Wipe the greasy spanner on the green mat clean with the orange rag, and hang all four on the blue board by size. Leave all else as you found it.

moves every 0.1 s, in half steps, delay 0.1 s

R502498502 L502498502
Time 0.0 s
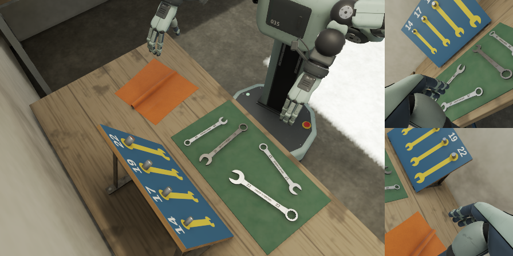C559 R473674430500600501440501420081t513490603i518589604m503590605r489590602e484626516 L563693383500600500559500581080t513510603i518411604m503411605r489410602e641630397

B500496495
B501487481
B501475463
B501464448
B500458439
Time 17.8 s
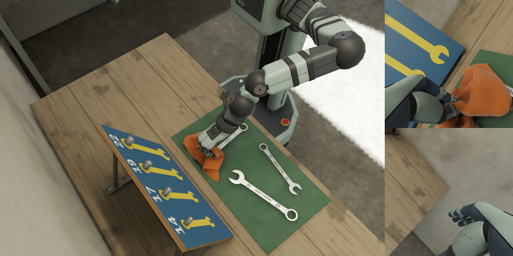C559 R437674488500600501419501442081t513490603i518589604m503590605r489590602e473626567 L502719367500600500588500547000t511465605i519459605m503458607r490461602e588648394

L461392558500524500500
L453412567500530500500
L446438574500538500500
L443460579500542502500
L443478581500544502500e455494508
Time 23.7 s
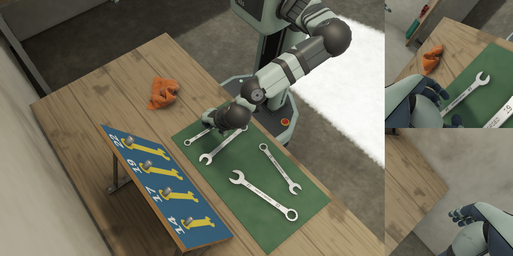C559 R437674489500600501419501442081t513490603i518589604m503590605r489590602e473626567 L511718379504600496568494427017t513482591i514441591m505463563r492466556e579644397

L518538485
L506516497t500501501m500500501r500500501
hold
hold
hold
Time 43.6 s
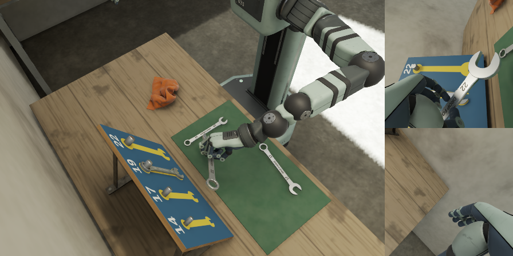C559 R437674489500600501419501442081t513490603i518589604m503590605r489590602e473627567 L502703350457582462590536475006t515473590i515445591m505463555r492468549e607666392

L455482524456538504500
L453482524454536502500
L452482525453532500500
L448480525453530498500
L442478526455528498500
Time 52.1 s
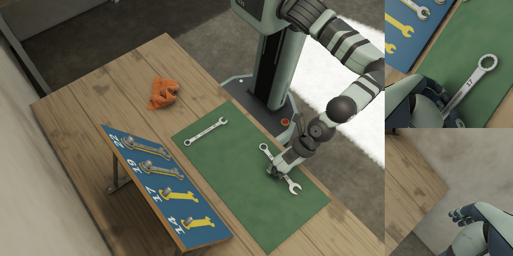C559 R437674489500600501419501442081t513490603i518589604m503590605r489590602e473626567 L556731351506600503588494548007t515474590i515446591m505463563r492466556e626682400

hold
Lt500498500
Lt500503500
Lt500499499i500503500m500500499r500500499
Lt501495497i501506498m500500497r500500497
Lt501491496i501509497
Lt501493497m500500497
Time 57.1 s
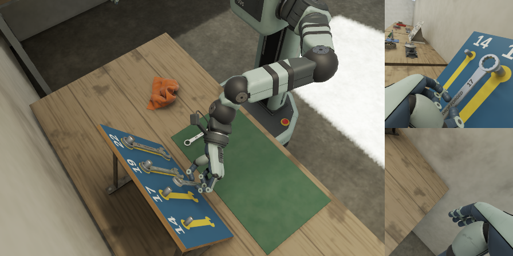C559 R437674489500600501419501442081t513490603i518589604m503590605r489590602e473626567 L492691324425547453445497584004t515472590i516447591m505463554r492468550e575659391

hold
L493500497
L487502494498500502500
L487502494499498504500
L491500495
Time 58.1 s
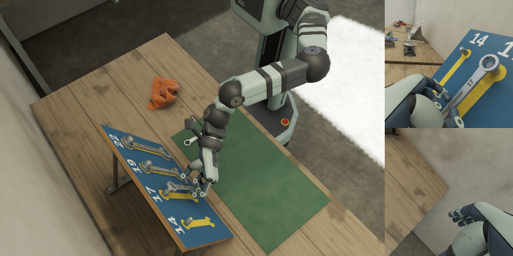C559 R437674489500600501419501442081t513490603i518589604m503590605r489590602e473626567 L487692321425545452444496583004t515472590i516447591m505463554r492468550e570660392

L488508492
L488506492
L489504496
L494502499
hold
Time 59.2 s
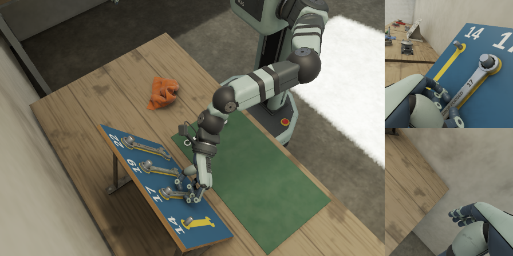C559 R437674489500600501419501442081t513490603i518589604m503590605r489590602e473626567 L484695319425545452445496583004t515472590i515447591m505463554r492468550e565661393

L502498502t500502500i500498500
Lt499506501i499495500m500500504r500499503
Lt499509500i499492500m500500505r500499504
Lt499510500i498490500m500500505
Lt497511500i498489500m500500504r500499503
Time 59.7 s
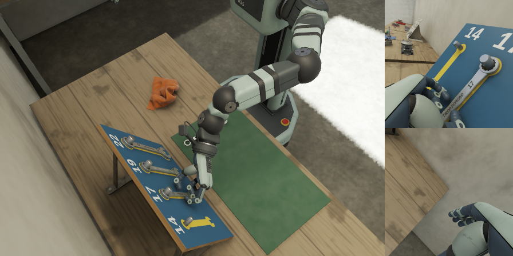C559 R437674489500600501419501442081t513490603i518589604m503590605r489590602e473626567 L484695319425545452445496583012t514478591i515442591m505463558r492468552e565661393

Lt499510502i499489504m500500503r500499502
Lt499510507i499489508
Lt500513510i500489511
L503498508t500504507i499493505
L509500527t501491495i501505493
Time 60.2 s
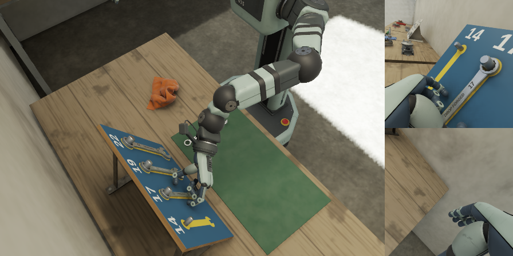C559 R437674489500600500419500442081t513490603i518589604m503590605r489590602e473626567 L485694320425545451444497583035t513494597i512430598m505463562r492466555e565661393

L514506554503502495500t501489491i501509490
L512512589510502488500i501508493
L503520609516502477500t500496496i501506498
L499528608524502465500t500495499
L501530597531502458500t500497499i500502499e437462533
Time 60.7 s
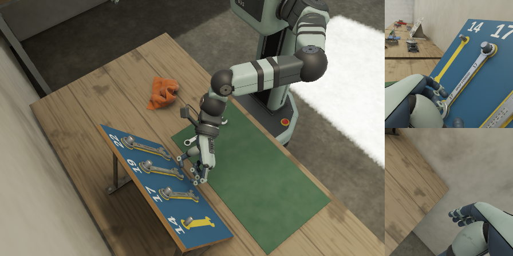C559 R437674489500600501419501442081t513490603i518589604m503590605r489590602e473626567 L487698336429554456445496583023t514486591i514436592m505463562r492466555e567659393

L507530588534502453500t500502500i500501500e433448544
L512528583534502451500t500500499i500501500e432446552
L516528582534502451500t500501500e431448561
L518528580534502453500t500496499i500505499m500500499r500500499e432458565
L522532579534502453500t500499500i500501500m500500501r500500501e434472564
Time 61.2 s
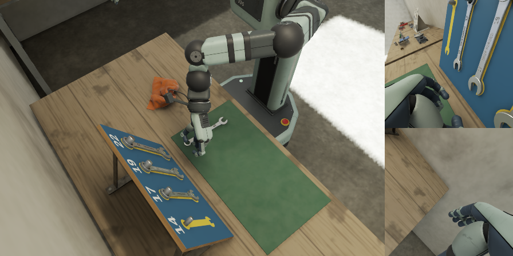C559 R437674489500600501419501442081t513490603i518589604m503590605r489590602e473626567 L489708360459588478445495583019t513483590i514440591m505463562r492466555e551646404

L526540581531502458500t500498500i500502500e439484559
L531548586528502465500i500498501m500500501r500500501e452490549
L534554581521502472500e464494539
L531556562513500483500e476496526
L523548541505500493500e487500517
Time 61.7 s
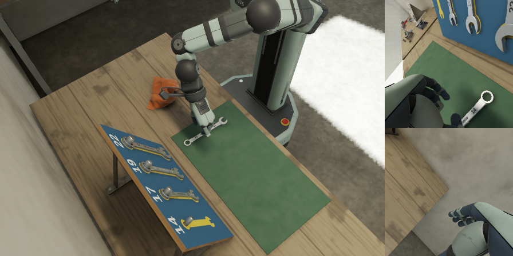C559 R436674489500600501419501442081t513490603i518589604m503590605r489590602e473626567 L498720382493600503444494583016t513481590i514441592m505463563r492466556e539641418

L511526518e493502507
L505508505e496502503
hold
hold
hold
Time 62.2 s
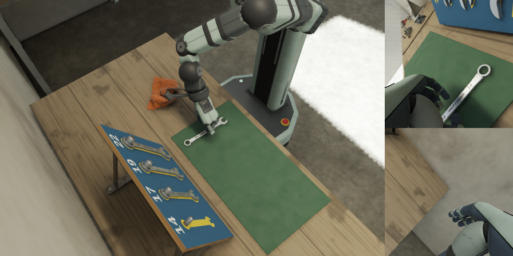C559 R437674489500600501419501442081t513490603i518589604m503590605r489590602e473626567 L501726388496600505444494582016t513481590i514440592m505463563r492466556e537640420

hold
L502500500
L502500498
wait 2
L508510499502498500500
L511518496e496508499
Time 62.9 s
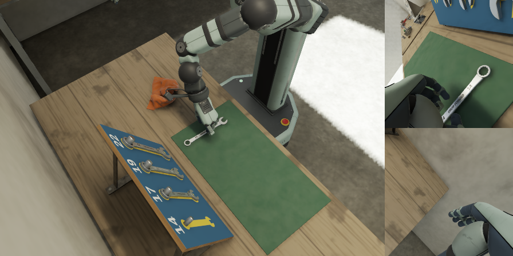C559 R437674489500600501419501442081t513490603i518589604m503590605r489590602e473626567 L500726387496600505444494582016t513481590i514440592m505463563r492466556e537640420

L509522494e492506503
L506518499e491506506
L502514502e491506506
L502510502e491504506
hold
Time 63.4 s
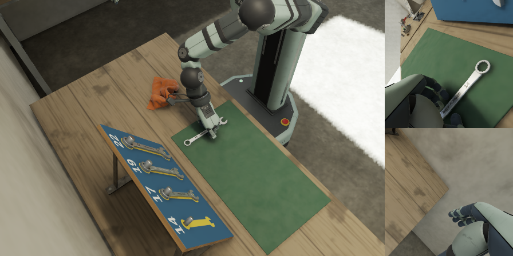C559 R437674489500600501419501442081t513490603i518589604m503590605r489590602e473626567 L502731386496600505443493582016t513481590i514440591m505463563r492466556e536641421

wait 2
Li499499501
Lt501499500i500501501
Lt501495500i500504501
L500504502
hold
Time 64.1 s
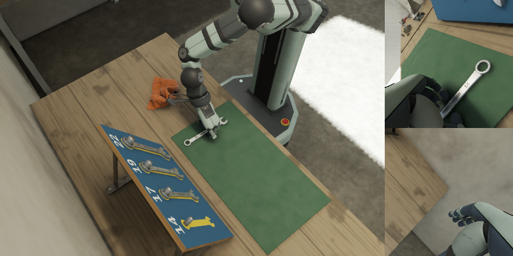C559 R437674489500600501419501442081t513490603i518589604m503590605r489590602e473626567 L502731386496600505443494582014t514480590i514441591m505463563r492466556e536641421

L499504504502500502500t500498500i500504501
Li500504501
Lt500498500i500504501
Lt500498500i500505500
Lt500497500
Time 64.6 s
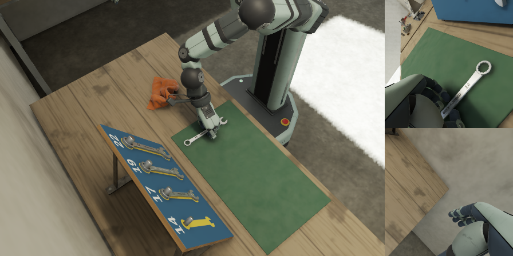C559 R437674489500600501419501442081t513490603i518589604m503590605r489590602e473626567 L502731386496600505442493581008t514475590i514445591m505463563r492466556e536641421

Li500505500
Lt500498500i500500501
Lt500498500
Li500499500
Lt500497500
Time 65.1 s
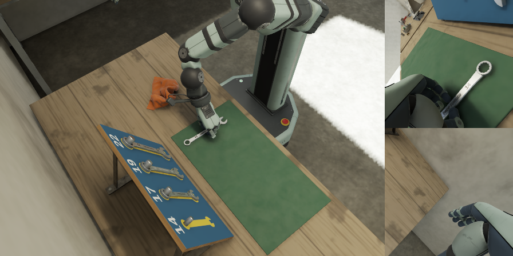C559 R437674489500600501419501442081t513490603i518589604m503590605r489590602e473626567 L502731386496600505442493581004t515472590i515446591m505463563r492466556e536641421

Lt500497500
Lt500502500
Lt500499498i500503499m500500499r500500499
Lt501495497i501507498m500500497r500500497
Lt501492496i501509497
Lm500500497r500500497
Lm500500497r500500498
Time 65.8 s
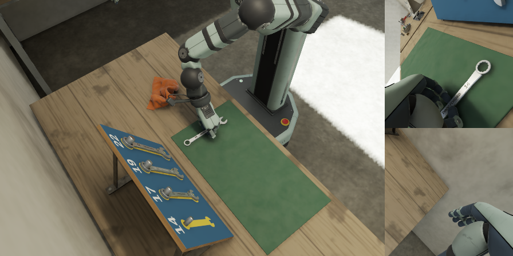C559 R437674489500600501419501442081t513490603i518589604m503590605r489590602e473626567 L502731386496600506442493581002t515470590i515447590m505463560r492466553e536641421

Lt501492496r500500498
Lm500500497r500500498
Lr500500498
hold
Lm500500498r500499498
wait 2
Lm500499498r500502500
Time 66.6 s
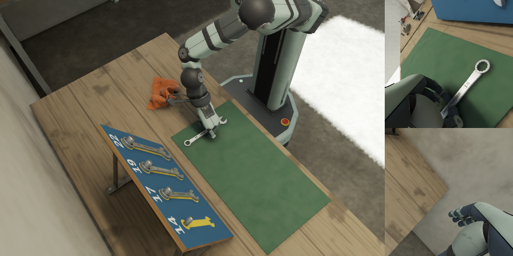C559 R437674489500600501419501442081t513490603i518589604m503590605r489590602e473626567 L502731386496600506442493581002t515470590i515447591m505463554r492466548e536641421

hold
hold
Lr500501501
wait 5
L500486498
L500466488500500500500
L505440461496500503500
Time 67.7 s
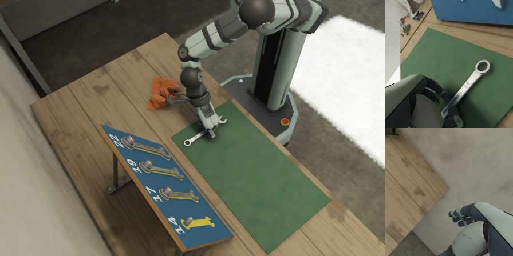C559 R436674489500600501419501442081t513490603i518589604m503590605r489590602e473626567 L502730386496600506443493582003t515470590i515447591m505462553r492468549e536641421

L509426437493500509500
L513426423487500519500
L514434416480500526500
L516444416477498530500
L515450420475498533500
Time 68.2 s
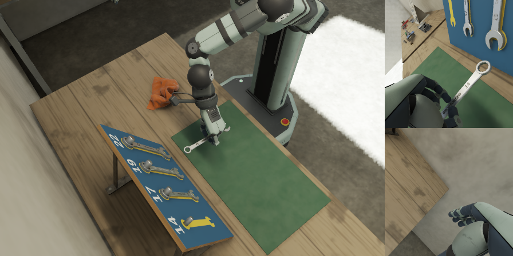C559 R437674489500600501419501442081t513490603i518589604m503590605r489590602e473626567 L503712367481598495444494582003t515470590i515447591m505462553r492468549e546633419

L513456425474500535500
L512460427472500537500
L512464427472498537500
L512464427472498537500
L511466425474500535500
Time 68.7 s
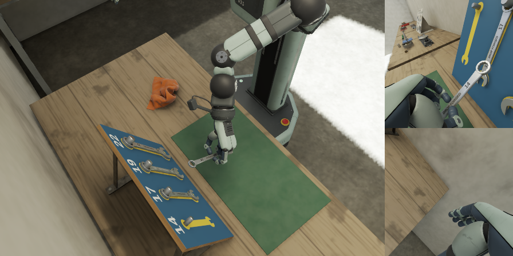C559 R437674489500600501419501442081t513490603i518589604m503590605r489590602e473626567 L505701346451583472444495583003t515470590i515447591m505462553r492468549e562629411

L511466421474500535500
L510466417473498533500
L507468413475498533500
L502470406480500528500
L496472405483500521500
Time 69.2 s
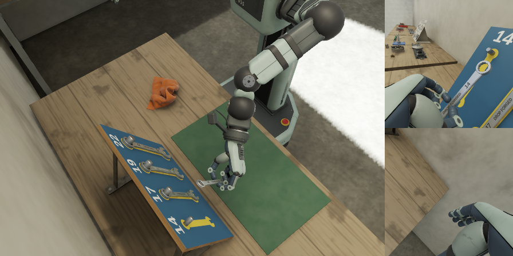C559 R437674489500600501419501442081t513490603i518589604m503590605r489590602e473626567 L506692323430556456445496583003t515470590i515447591m505462553r492468549e573635403

L488482421490500512500
L484494442495500505500
L487498472
L495498495
L501496504
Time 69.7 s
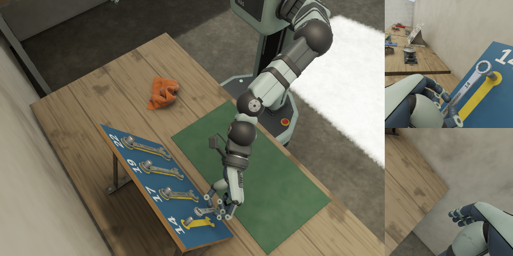C559 R437674488500600501419501442081t513490603i518589604m503590605r489590602e473626567 L502689306426547453445497584003t515470590i515447591m505462553r492468549e568644399

hold
L500500502500500502500
L493506495495500505500
L488512490491502506500
L488510492493502505500
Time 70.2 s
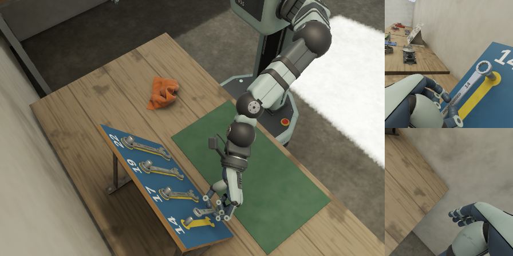C559 R437674489500600501419501442081t513490603i518589604m503590605r489590602e473626567 L501690306425544452445498584003t515470590i515447591m505462553r492468549e567645398

L493506495
L493502497
L491502497
L489504496
L487508494
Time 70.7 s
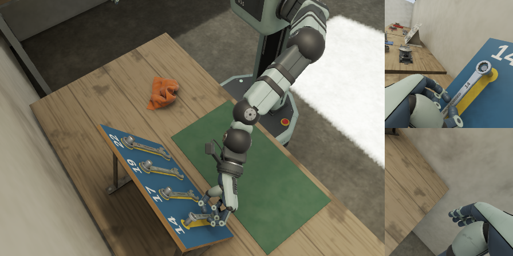C559 R437674489500600501419501442081t513490603i518589604m503590605r489590602e473626567 L499692303423542451446499584003t515470590i515447591m505462553r492468549e565648397

L486508492
L489506494
L494502499
hold
hold
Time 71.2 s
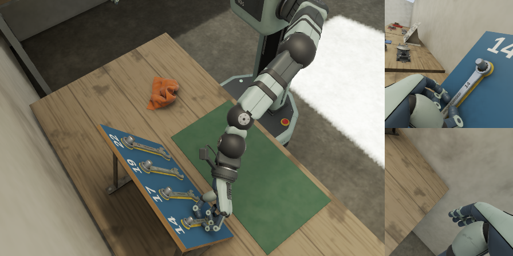C559 R437674489500600501419501442081t513490603i518589604m503590605r489590602e473626567 L495694301424542451446499584003t515470590i515447591m505462553r492468549e560653397

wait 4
L503496504
hold
hold
hold
Lt500496498i501504498
Lt501500500i500501500
Lt500501500i500499500
Lt500501500
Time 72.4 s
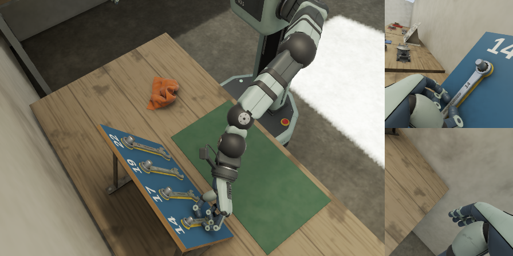C559 R437674489500600501419501442081t513490603i518589604m503590605r489590602e473626567 L496694302424542451446499584003t515470590i515447591m505462553r492468549e560652397

Lt500502500i500498500
Lt499505500i499496500m500501503r500500502
Lt499508501i499493500m500500505r500499504
Lt499511501i499491500m500500505
Lt499512501i499490500m500500505r500499503
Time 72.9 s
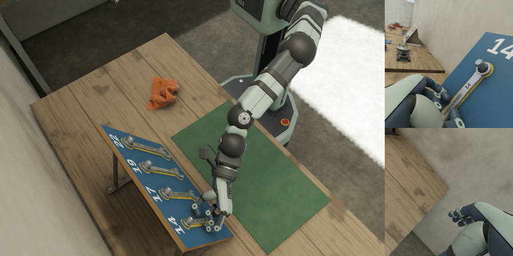C559 R437674489500600501419501442081t513490603i518589604m503590605r489590602e473626567 L496694302424542451446499584010t515475590i514443591m505463555r492468551e560652397

Lt497511501i499489502m500500504r500499502
Lt498512504i499490505m500501504r500499502
Lt499512508i499489509
L502498502t500512511i499484512
L511494506t501511509i500481508
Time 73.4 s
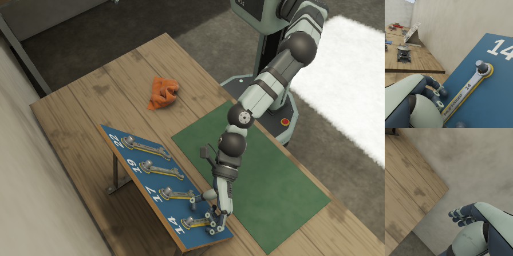C559 R437674489500600501419501442081t513490603i518589604m503590605r489590602e473626567 L496693302424542451446499584034t512494595i513431596m505464562r492466555e561652397

L522492512t503511504i502483503
L547482522t501508501i502494499
L570462541t499505500i500497500
L582450553
L580450553t499501500
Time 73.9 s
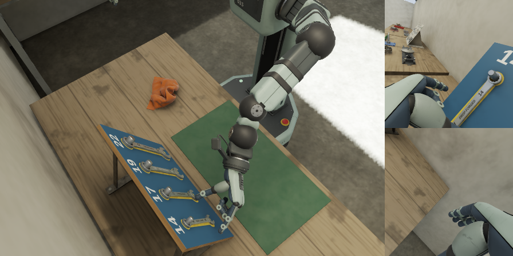C559 R436675488501600501419501442081t513490603i518589604m503590605r489590602e473626567 L505689307424542451446499584059t514509604i513412604m505464562r492466555e573643398

L566460543t500501500
L548472530
L527484518
L512494508
hold
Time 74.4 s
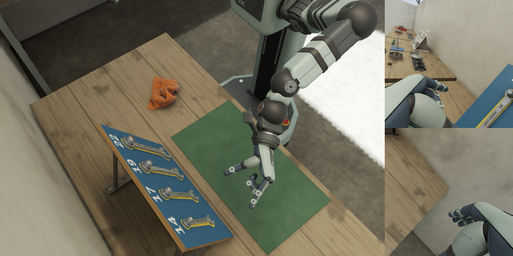C559 R437674489500600501419501442081t513490603i518589604m503590605r489590602e473626567 L520680317423542452446499584059t513510603i513413604m505464562r492466555e592635403

hold
hold
hold
hold
hold
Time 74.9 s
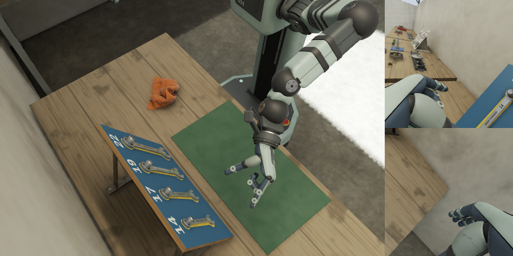C559 R437674489500600501419501442081t513490603i518589604m503590605r489590602e473626567 L521680317423542452446499584059t513510603i513413604m505464562r492466555e592634403

hold
hold
hold
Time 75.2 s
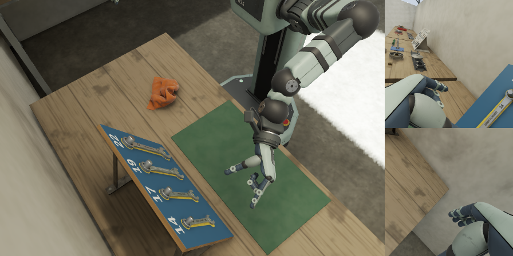C559 R437674489500600501419501442081t513490603i518589604m503590605r489590602e473626567 L520680317423542452446499584059t513510603i513413604m505464562r492466555e592634403

hold
hold
hold
hold
hold
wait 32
done
